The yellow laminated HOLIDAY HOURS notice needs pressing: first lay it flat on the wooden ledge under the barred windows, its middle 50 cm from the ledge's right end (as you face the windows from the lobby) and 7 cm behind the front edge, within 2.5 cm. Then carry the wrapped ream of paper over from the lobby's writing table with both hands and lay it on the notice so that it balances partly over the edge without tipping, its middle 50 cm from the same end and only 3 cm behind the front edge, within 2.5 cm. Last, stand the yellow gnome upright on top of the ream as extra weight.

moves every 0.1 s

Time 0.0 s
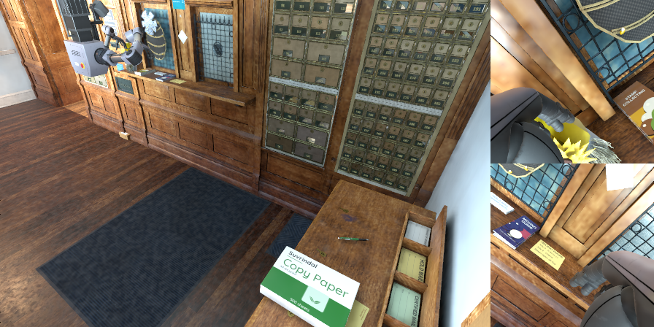C534 R285643857500600500556500583096t515488623i526605624m505606625r484606622l460602603e298620764 L169653999500600500444500417096t515512623i526395624m505394625r484394622l460398603e139669950

hold
B500498500
B500494500
B500489500
B500483500
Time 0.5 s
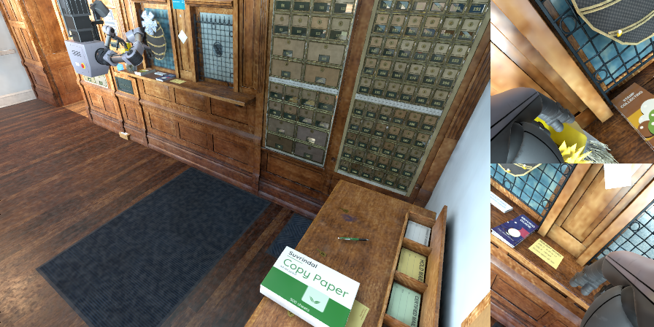C534 R287643855500600500556500583096t515488623i526605624m505606625r484606622l460602603e300620763 L171653999500600500444500417096t515512623i526395624m505394625r484394622l460398603e141669949

B500476500
B500470500
B500465500
B500461500
B500456500
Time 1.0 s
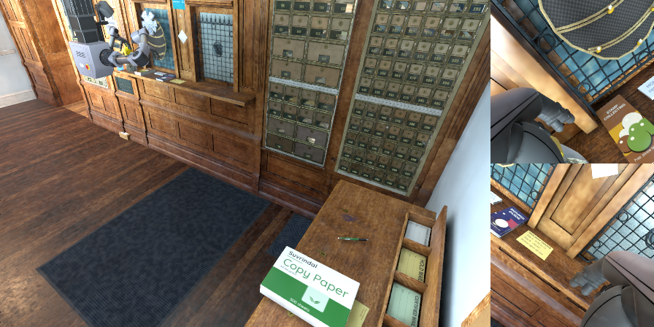C534 R300643846500600500556500583096t515488623i526605624m505606625r484606622l460602603e313620754 L184653999500600500444500417096t515512623i526395624m505394625r484394622l460398603e154669940

B501451499
B501446499
B500443500
B500438500
B500435500
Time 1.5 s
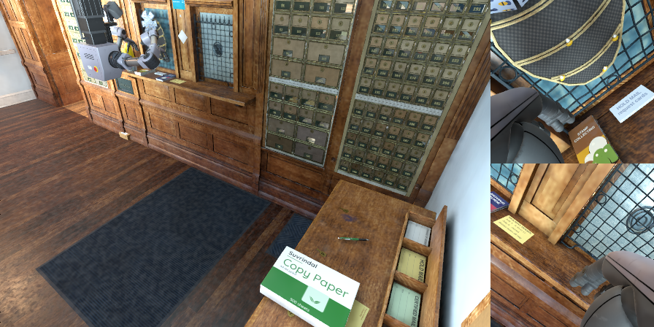C534 R327643828500600500556500583096t515488623i526605624m505606625r484606622l460602603e337620738 L211653988500600500444500417096t515512623i526395624m505394625r484394622l460398603e179669924

B500432500
B500430500
B500429499
B501426499
B501424500
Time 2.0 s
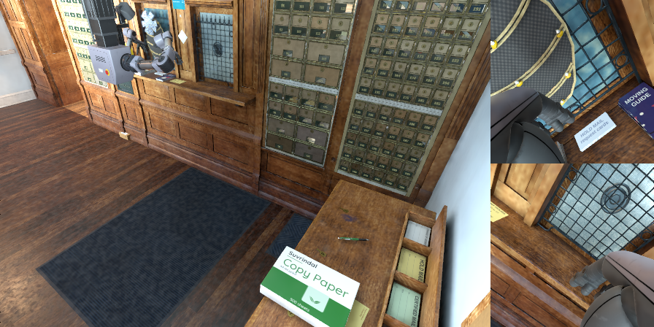C534 R359643807500600500556500583096t515488623i526605624m505606625r484606622l460602603e368620717 L243653967500600500444500417096t515512623i526395624m505394625r484394622l460398603e210669904

B500424500
B500424500
B500424499
B501426499
B501426500
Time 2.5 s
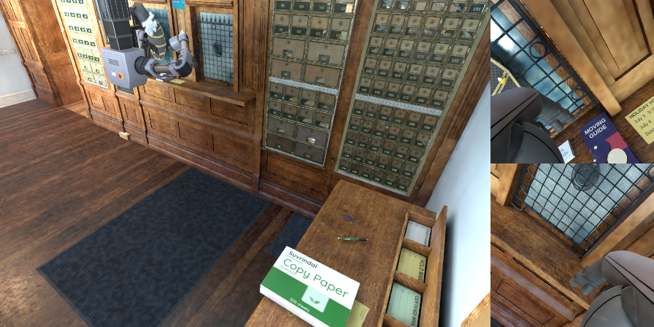C534 R392643785500600500556500583096t515488623i526605624m505606625r484606622l460602603e402620694 L277653944500600500444500417096t515512623i526395624m505394625r484394622l460398603e244669881

B500428500
B500430500
B500431499
B500435500
B500438500
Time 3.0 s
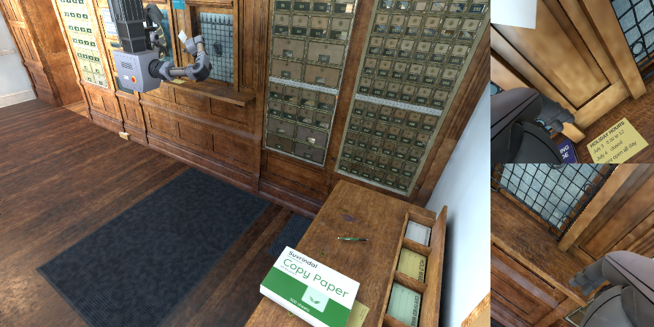C534 R423643764500600500556500583096t515488623i526605624m505606625r484606622l460602603e433620673 L307653924500600500444500417096t515512623i526395624m505394625r484394622l460398603e275669861

B500442500
B501446499
B501449500
B500454500
B500460500
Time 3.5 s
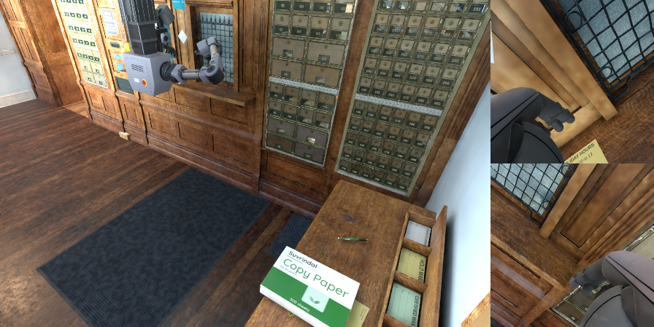C534 R444642750500600500556500583096t515488623i526605624m505606625r484606622l460602603e456620658 L328653910500600500444500417096t515512623i526395624m505394625r484394622l460398603e298669845

B500465500
B500470500
B500476500
B500482499
B500487500
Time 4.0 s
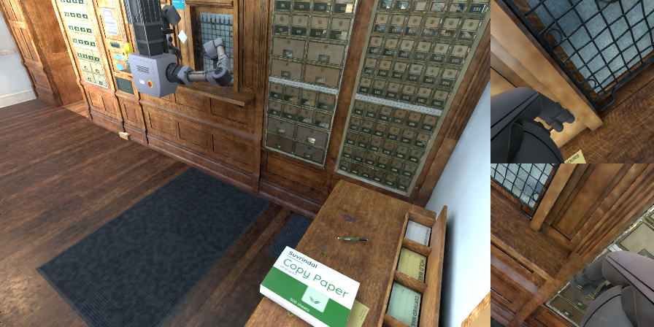C534 R456643742500600500556500583096t515488623i526605624m505606625r484606622l460602603e468620649 L341653902500600500444500417096t515512623i526395624m505394625r484394622l460398603e311669837

B500492500
hold
hold
hold
hold
hold
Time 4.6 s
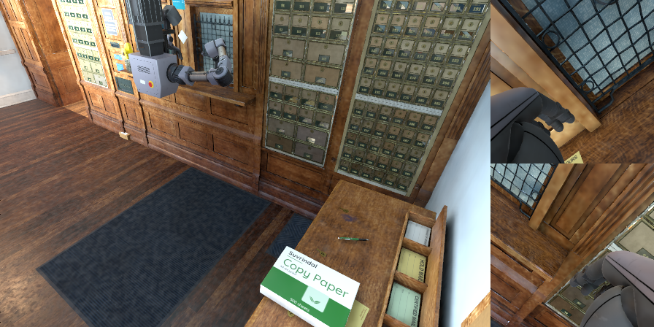C534 R457643741500600500556500583096t515488623i526605624m505606625r484606622l460602603e470620648 L342653901500600500444500417096t515512623i526395624m505394625r484394622l460398603e312669836

Lt504498501i500498499
Lt531479502i501490496m500493499r500498499
Lt555449491i503474485m500482496r499488496l499496498
Lt552423470i504467477m500469490r498480491l498490493
Lt517414455i503474478m500469485r497469480l496484486
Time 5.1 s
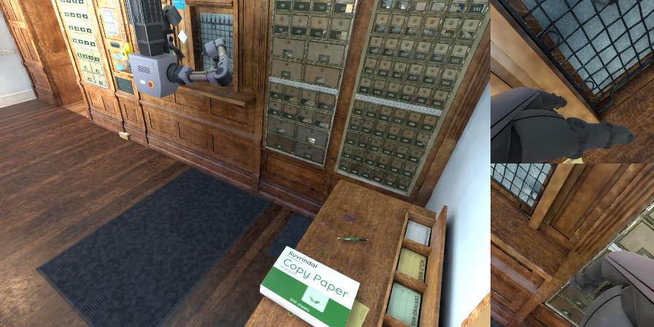C534 R457643741500600500556500583096t515488623i526605624m505606625r484606622l460602603e470620648 L342653901500600500444500417066t579448605i529367608m505367618r482377615l459391599e312669836

Lt487435462m500475482l496484485
Lm500486488l497488487
Lt486488494m500493493r499494494l499495494
Lt491495498m500497497l499498497
L498505502499500500500
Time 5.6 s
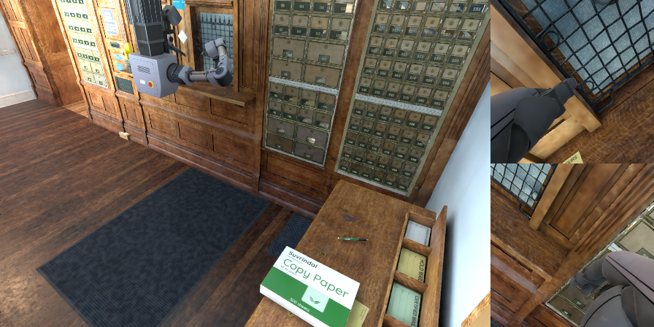C534 R457643741500600500556500583096t515488623i526605624m505606625r484606622l460602603e470620648 L342653901500600500444500417028t557397575i530360602m505347602r480356598l456381589e312669836

L493515507497499499500
L486527512495499499500
L481538517494498498500
L479545520493497498500i500497496
L478549521492497498500
